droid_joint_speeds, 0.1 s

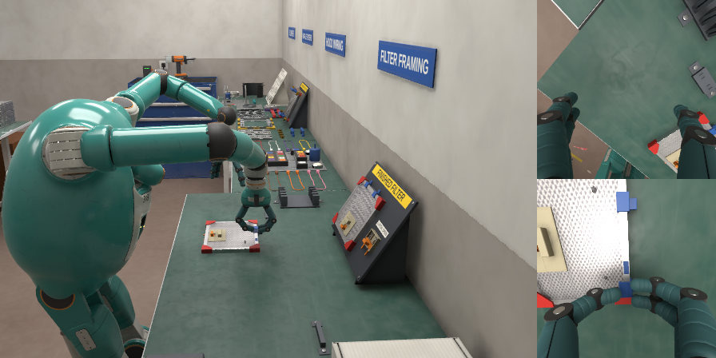R joints 104 19 -98 75 -80 66 -105, 461 62 49, 0 1 -100, 100 0 0, 11, tips 0 -15 130, 12 13 131, -12 13 131. L joints 80 100 -85 115 -84 69 -12, 370 417 111, -1 0 -100, 71 -71 -1, 126, tips 0 75 145, 12 -74 146, -12 -74 147. Torso joints 474. Base. Camera 410 -1377 676, 6 95 -30, 100 -6 0

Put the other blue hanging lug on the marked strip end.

[-0.06, -0.20, 0.01, -0.28, 0.00, 0.01, -0.08, 1.00, 0.000, 0.000, 0.000, 0.000, 0.000, 0.000, 0.000, 0.000, 0.000, 0.00, 0.00, 0.00, -0.01, 0.00, 0.00, -0.01, 0.00, 0.000, 0.000, 0.000, 0.000, 0.000, 0.000, 0.000, 0.000, 0.000, 0.000, 0.000, 0.000, 0.00]
